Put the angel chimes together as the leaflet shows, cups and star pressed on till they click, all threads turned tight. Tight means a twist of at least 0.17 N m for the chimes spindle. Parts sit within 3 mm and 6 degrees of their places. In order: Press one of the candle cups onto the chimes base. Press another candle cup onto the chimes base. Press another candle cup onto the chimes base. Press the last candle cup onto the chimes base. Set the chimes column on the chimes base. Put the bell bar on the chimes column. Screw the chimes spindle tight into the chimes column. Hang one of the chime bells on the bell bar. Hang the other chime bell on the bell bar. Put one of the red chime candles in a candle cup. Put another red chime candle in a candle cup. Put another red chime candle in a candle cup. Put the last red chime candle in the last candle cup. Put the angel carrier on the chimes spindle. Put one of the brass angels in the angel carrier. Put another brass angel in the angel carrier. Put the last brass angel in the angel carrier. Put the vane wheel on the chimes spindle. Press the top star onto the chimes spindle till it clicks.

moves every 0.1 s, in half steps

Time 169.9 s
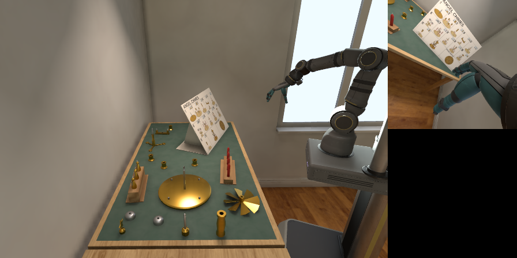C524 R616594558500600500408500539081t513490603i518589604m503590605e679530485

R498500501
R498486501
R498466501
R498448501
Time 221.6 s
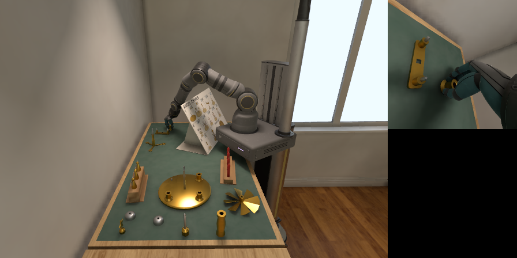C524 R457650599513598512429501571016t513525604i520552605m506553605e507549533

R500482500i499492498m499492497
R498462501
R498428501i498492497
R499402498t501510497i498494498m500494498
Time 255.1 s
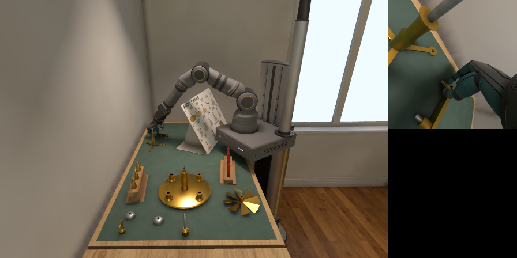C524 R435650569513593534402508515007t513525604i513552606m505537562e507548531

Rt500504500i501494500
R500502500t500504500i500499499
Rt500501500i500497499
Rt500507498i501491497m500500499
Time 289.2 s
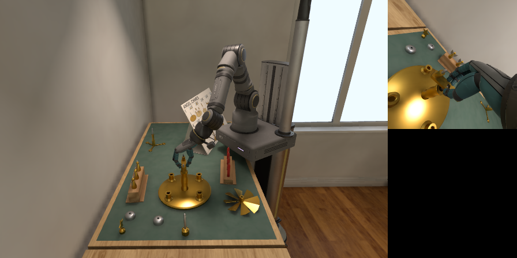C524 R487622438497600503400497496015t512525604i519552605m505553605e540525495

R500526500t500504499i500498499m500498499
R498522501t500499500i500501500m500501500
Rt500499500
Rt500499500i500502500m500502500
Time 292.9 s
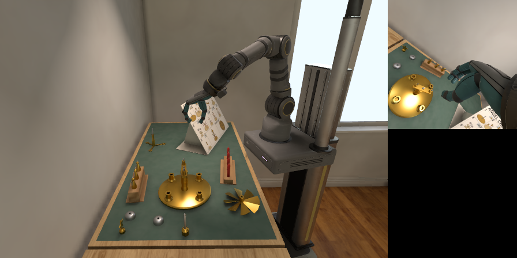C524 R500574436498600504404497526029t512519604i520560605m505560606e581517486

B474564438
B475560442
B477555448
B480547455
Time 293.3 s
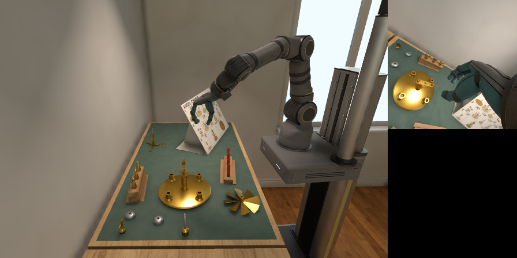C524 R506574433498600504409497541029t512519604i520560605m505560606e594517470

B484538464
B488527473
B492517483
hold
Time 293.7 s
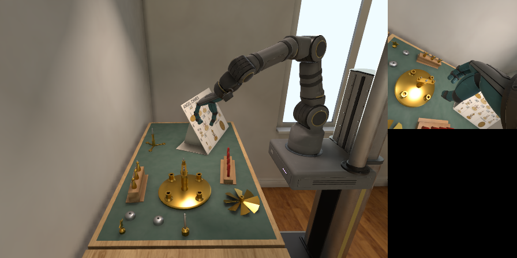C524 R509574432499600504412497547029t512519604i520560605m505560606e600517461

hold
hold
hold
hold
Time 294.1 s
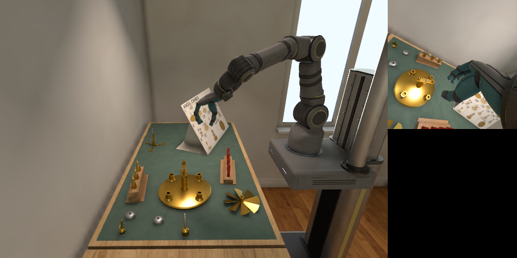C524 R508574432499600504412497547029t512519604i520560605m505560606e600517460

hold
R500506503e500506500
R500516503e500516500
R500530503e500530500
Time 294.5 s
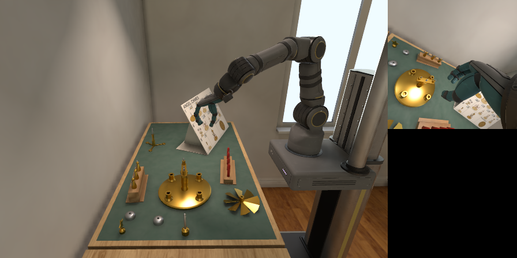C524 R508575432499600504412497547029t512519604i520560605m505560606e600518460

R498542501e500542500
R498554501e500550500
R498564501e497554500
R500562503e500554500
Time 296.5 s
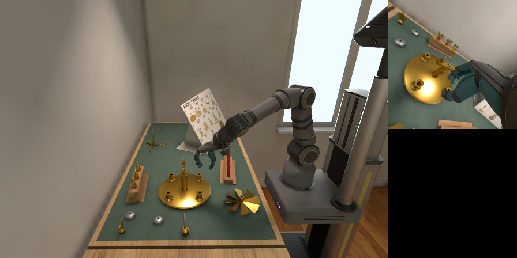C524 R508620432499600504412497547029t512519604i520560605m505560606e600560460

R498552501e500554500
R498550501e500554500
R498544501e500554500
R498534501e503546500
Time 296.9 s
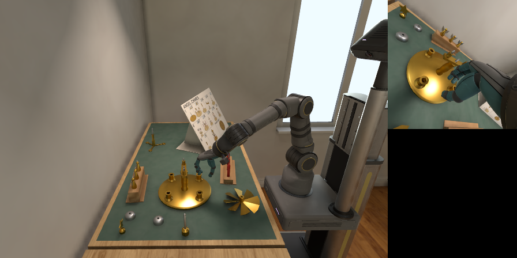C524 R508628432499600504412497547029t512519604i520560605m505560606e600569460

R500522500e503532500
hold
hold
hold
hold
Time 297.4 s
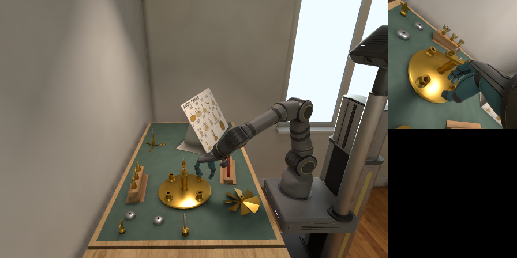C524 R508630432499600504412497547029t512519604i520560605m505560606e600573460

R489498480500490500500t500497500i500503500m500502499
R480494457499480498500
R469488427497468500500m500502500
R464484408497460500500
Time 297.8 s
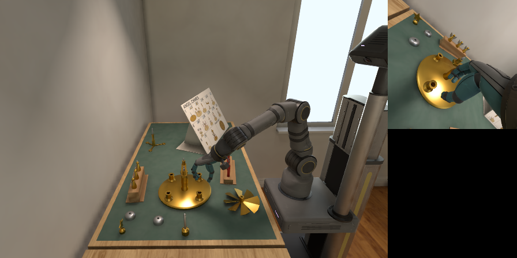C524 R505629424499600504407498537034t512516604i520563605m506562605e597574459

R459484396497456500500
R457484393497454500500
R455484392496452498500
R455482392496452498500
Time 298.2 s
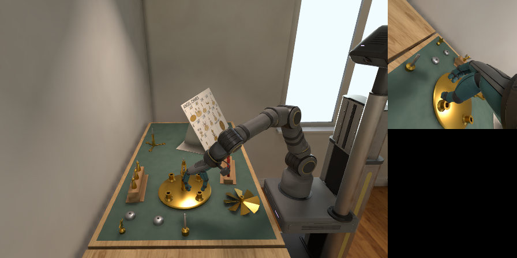C524 R498626407499600502401499511034t512516604i520563605m506563605e588578455

R457482393496452498500
R458484398497456500500
R463496411497460500500
R469510427497466500500
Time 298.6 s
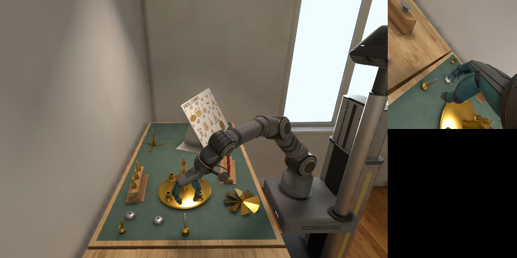C524 R492624390500600501401500487034t512516604i520563605m506563605e577587448

R479524452497472500500
R488532473497478500500
R495524491
hold
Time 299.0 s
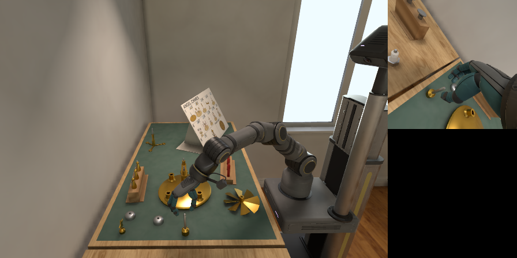C524 R490629385500600500403500475034t512516604i520563605m506563605e573592446

R500504503500498500500
hold
hold
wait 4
R501520502
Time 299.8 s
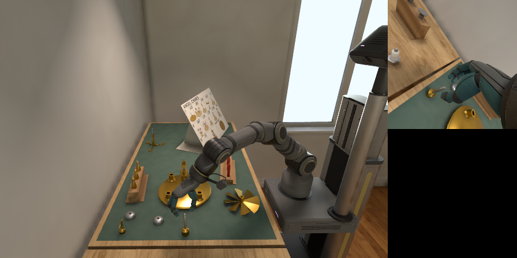C524 R490629385500600500403500474034t512516604i520563605m506563605e573592446

R501542502
R501568502
R501582502
R500582503
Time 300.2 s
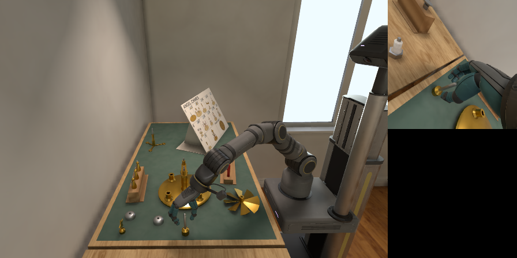C524 R490640385500600500403500474034t512516604i520563605m506563605e573591447

R500574503t501503500i500498500m500497500
R500558503t501505500i500496500m500495500
R501542502i500496500m500495500
R501524502t500504500i500496500m500495500
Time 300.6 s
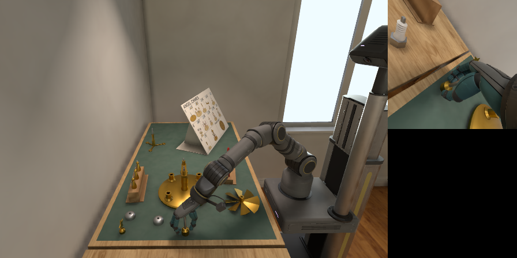C524 R490650385500600500403500474025t513520604i520559605m505558605e572592447

Rt500503500i500496500m500495500
Rt500503500i500496500m500495500
Rt500503500i500496500m500495500
Rt500498500i500496500m500500499
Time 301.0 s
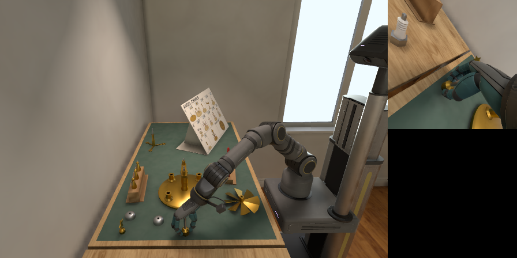C524 R490650385500600500403500474020t513522604i520554605m506554606e572592447

R500500503i500496500m500501499
Ri500496500
Ri500495500
R498488501t500505499i500499499m500498499
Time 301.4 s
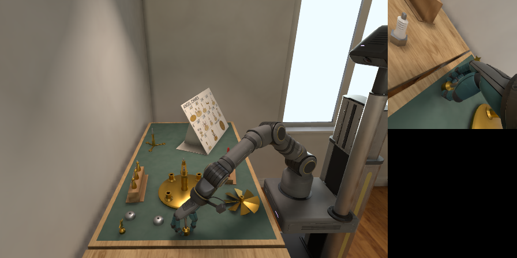C524 R490650385500600500403500474021t513519604i520550606m506555605e572592447

R500470500500498500500t501509498i499499499m500496499
R504440505500496500500
R509412511500494500500i499497499e511482520
R523392525500492500500t500508499i500496499m499496499e524466532
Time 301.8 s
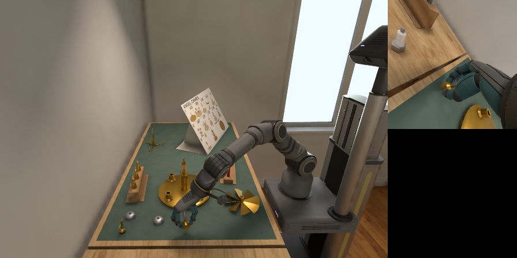C524 R491641386500600500404500472017t513523604i520551605m506554605e573591448

R543386540500490500500t500509498i500495498m499495498e542450545
R565396560500488500500t500511497i499495498m500494497
R585416578500488500500t501512497i499494498m500493497
R593438594500488500500t501514496m500493497
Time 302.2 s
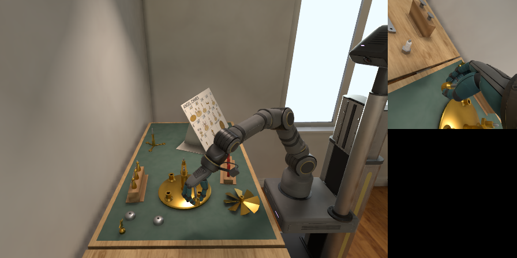C524 R501625395500600500406500466016t513523604i520550604m505553604e582581457

R592456606500488500500
R566464619502488499500t501515496i499493498m499492497
R529466626502490499500
R480466627500490497500
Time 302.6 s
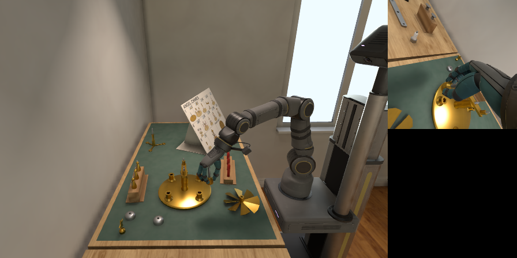C524 R511618414499600500408499460015t513524604i520550605m505553605e602572464

R436468617499488498500
R409470603499488498500
R397474589500488500500
R403484577500490500500
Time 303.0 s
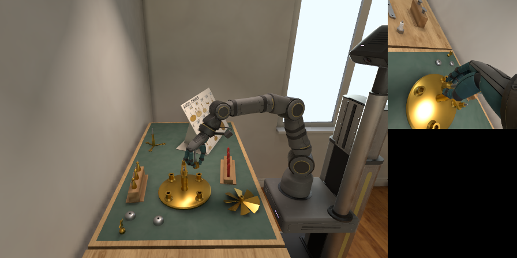C524 R497614430500600500411500454015t513524604i520550605m505553605e596574468

R415498564501492502500
R438514548500494500500
R463526528
R483528514
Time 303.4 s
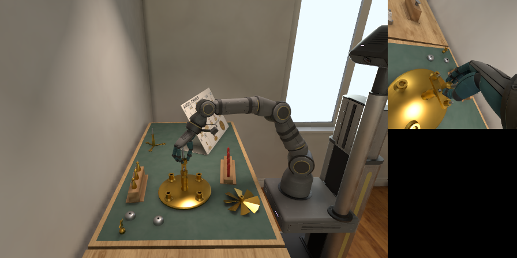C524 R487616438501600500413500451015t513524604i520550605m505553605e584579472

R495520504501498502500
hold
hold
hold
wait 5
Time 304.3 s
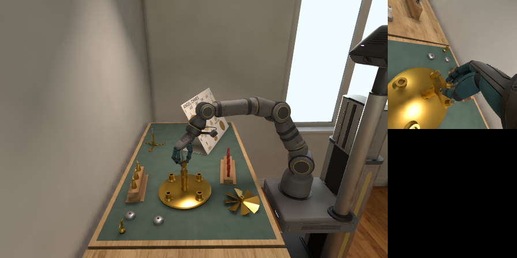C524 R487618438500600500413500450015t513524604i520550605m505553605e584580472

R503504497510500510500
R505510493519500520500
R505514493519500520500
R503516495513500513500t500514496
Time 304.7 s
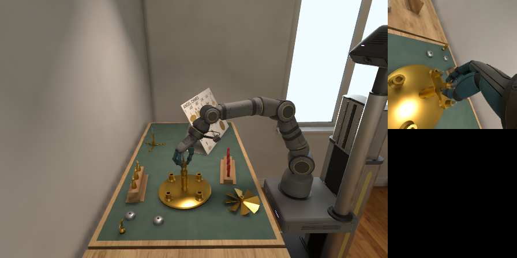C524 R488620437491599509413497450015t513524604i520550605m505553605e588577470

R500516500
R498514501
R498508501
R498504501
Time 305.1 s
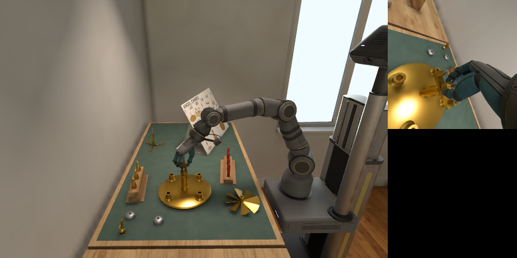C524 R488622437490599510413496450015t513523604i520549605m505553605e589577470

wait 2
R498504501
R498506501500502500500
R498506501500516500500
R498506501500536500500
R496506501499568498500
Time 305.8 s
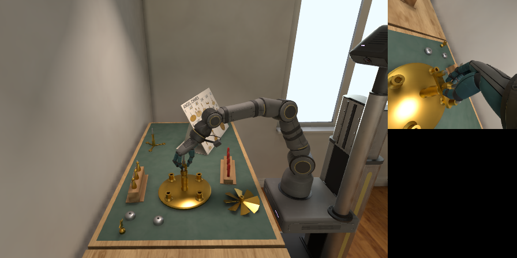C524 R488622437491599511409496460015t512523604i520549604m505553605e589577469

R494506502499598498500
R491504502500620500500
R493504504500632500500i498495499m501491497
R491504505501634502500
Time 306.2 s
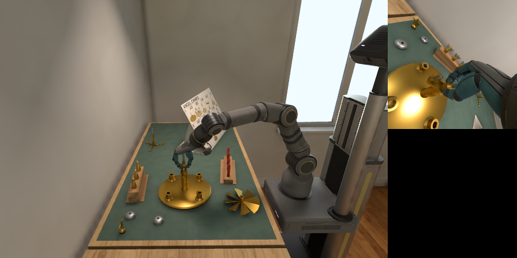C524 R487622437501599513403498523015t511524604i520549605m506554605e586579461

R492504506501632502500t502511497i499496499m500493497
R495504507503610500500t500504499i500498499m499498499
R497504505503582500500t500500499i501500500m499501500
R501504504503546500500t500499500i501502500m499502500
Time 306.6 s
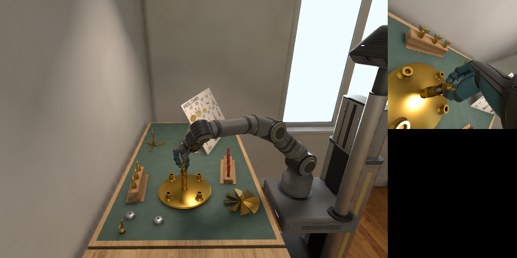C524 R486622438508599511432497573018t510521604i520549605m505554605e573590450

Rt501499500i500503500m499502500
R501502502500508500500t501499500i500503500m500503500
Rm500502500
Rt500499500m500501500
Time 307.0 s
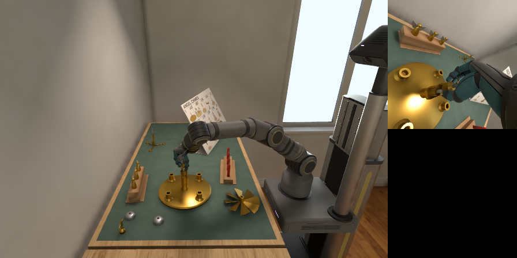C524 R486622438508599511436497577022t511520604i520552605m505557605e571594448

Ri500501500
R503500503494490505500t501498500i500507500m500503500
R505498506480474514500
R509498508473446514500i500506500m501503500
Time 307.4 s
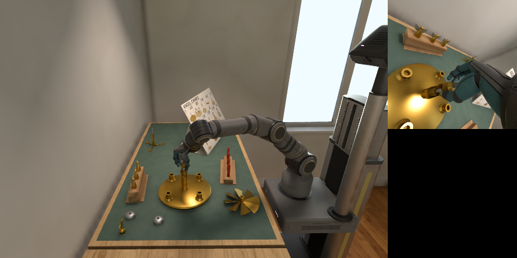C524 R486622438504600507430498572028t512518604i520558605m505560605e573590450

R511498507478412511500
R508498504488384505500
R504498502496366501500m500500501
R501498502498358501500t501500501e530480571
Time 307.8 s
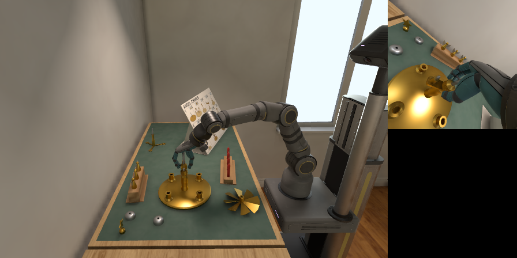C524 R488623438502600500401502517030t512518604i520560605m505561605e587578462

R498498501498356501500
R497496503498356504500t501504501i500496501m500495500
R497496503497358503500t500506500m500494500
R497496503497374503500t500506500i500495500m500494500
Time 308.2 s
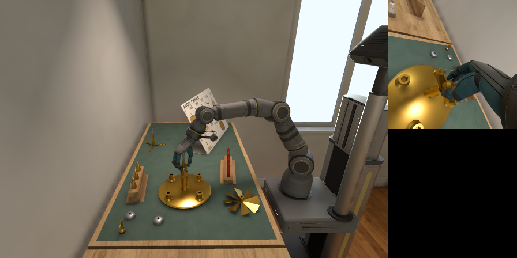C524 R488622438501600501419502441022t513522605i521557606m505556606e584580473

R498496504497400503500t500506500i499493500m500494500
R500498503497444503500t500500499i499493500m500499500
R500498503498490501500i500494500m500500499
R500500503499540498500t499508498i500497499m500496498
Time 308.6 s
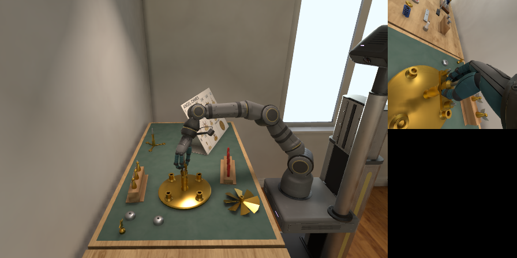C524 R487622438500600500441500420019t513522604i521552606m505555606e576586478

R500500503499584498500t500514497i499495498m500493498
R501500502500616500500t501516497m500493498
R501500502500634500500i499494498
R500500503500642500500t501514496m499492497
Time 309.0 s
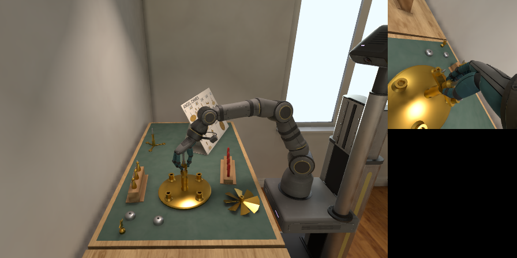C524 R488622438501600500405501470017t513525605i521553606m506555606e586578471

R498500501498644501500t501515495i498492497m499491496
R498498501501644502500t502516495m499489496
R498498501501642502500t502517495i498491497m500489496
R500498503501626502500t501509498i499495499m500495499
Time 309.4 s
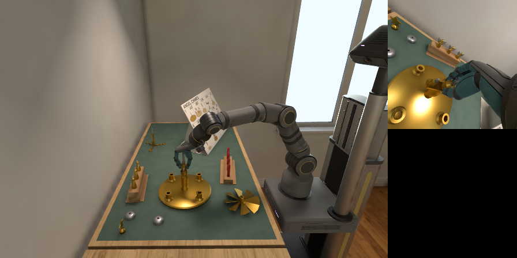C524 R487622438501600499412501547016t513525605i520553606m505554606e585579460

R500498503503600503500t499500500i501500500m500501500
Rt499500500i500501500
R501500502501510502500t500499500i500502500m500502500
R501500502500460500500t500499500i500503500m500502500
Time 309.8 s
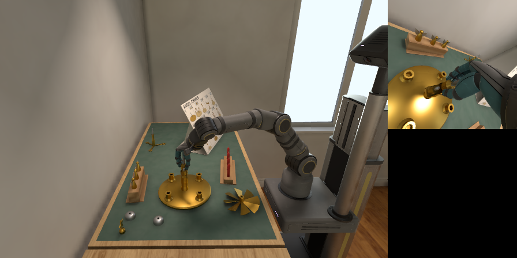C524 R487622438500600500430500572021t512522605i521555606m505556606e578584454

R501500502499416498500t501498500i500503500m500503500
R501500502500384500500t500494499i500506499m500505499
R501498502500366500500t500495499m500503499
R501498502498358501500t500497500
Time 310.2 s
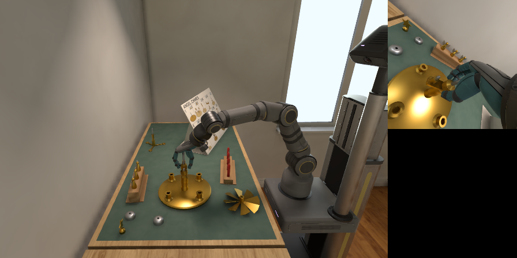C524 R488622438501600500401501517030t513518604i521560605m505561605e587578462

R498498501498354501500e500500572
R497498503500356503500t500506500i499496500m500495500
R497498503497358503500
R497496503497374503500t500507499m500495500
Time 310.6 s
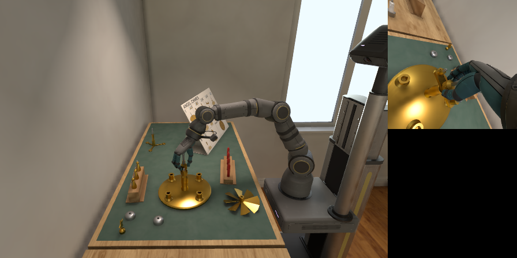C524 R488623438501600502419502441023t513522605i520558605m505557605e584580472

R497496503496400501500t500505500i500496500m500495500
Rt500499500m501500500
R500498503497490500500i500496500m500501500
R500500500498540501500i500496501
